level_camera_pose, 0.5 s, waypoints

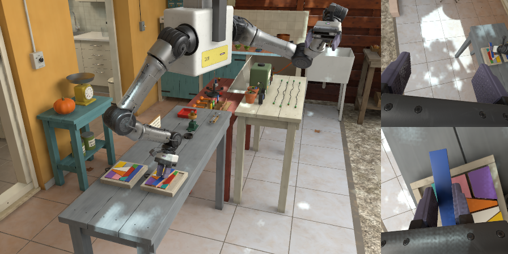R -140 855 1332, -26 87 -42, -86 0 52, 25. L 510 259 1338, -50 57 -65, -78 1 62, 94. Base. Camera 1801, 0 42 91, 100 1 0
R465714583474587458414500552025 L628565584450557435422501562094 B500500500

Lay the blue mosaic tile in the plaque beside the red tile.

R477714586481587454407500538000
